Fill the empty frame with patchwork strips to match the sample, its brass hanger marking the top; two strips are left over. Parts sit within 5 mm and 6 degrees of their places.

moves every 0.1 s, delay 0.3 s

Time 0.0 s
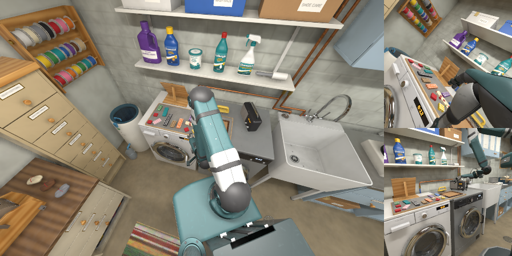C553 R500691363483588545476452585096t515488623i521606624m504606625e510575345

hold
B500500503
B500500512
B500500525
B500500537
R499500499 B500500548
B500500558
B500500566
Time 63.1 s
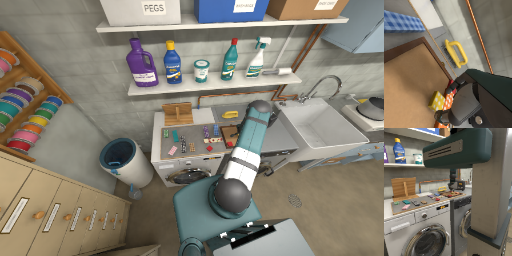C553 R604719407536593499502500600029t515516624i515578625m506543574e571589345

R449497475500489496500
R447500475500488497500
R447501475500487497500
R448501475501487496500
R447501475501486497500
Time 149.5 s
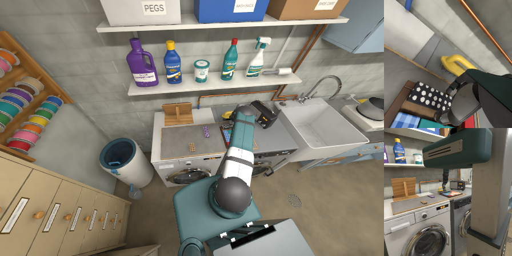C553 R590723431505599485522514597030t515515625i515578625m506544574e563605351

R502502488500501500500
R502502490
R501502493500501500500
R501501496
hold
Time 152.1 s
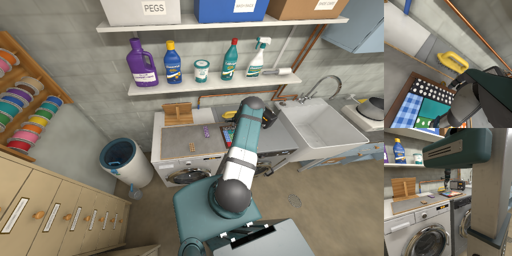C553 R590712419502599489529510595054t515499625i515594625m506543574e565584347

R491476472512509502500
R491476472512508502500
R492479476511507502500
R493483481509505501500
R496491489505503500500
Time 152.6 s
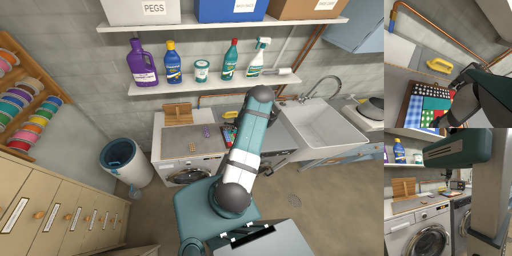C553 R586699406498599511546491588055t515499625i515595625m506543574e563567339

R499498496502501500500
R500500500
hold
hold
hold
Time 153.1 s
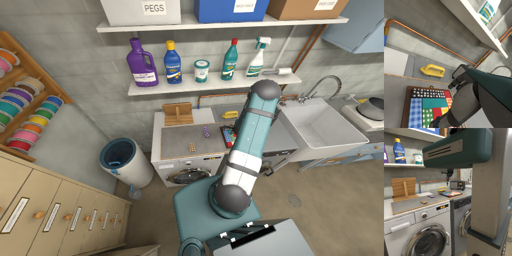C553 R584693400498597522552482584055t515499625i515595625m506543574e562563337

hold
hold
hold
hold
hold
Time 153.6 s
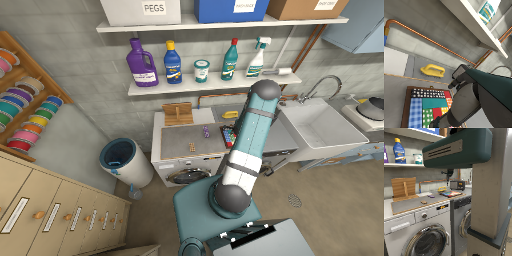C553 R583693399498598522552482584055t515499625i515595625m506543574e562563337

hold
hold
hold
hold
hold
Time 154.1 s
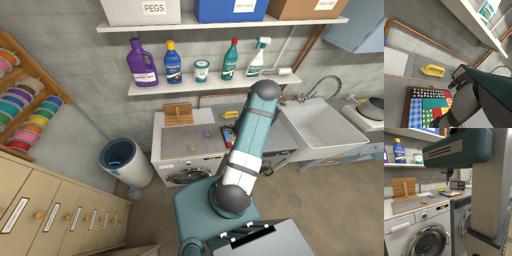C553 R583693400498598522552482584055t515499625i515595625m506543574e562563337

done
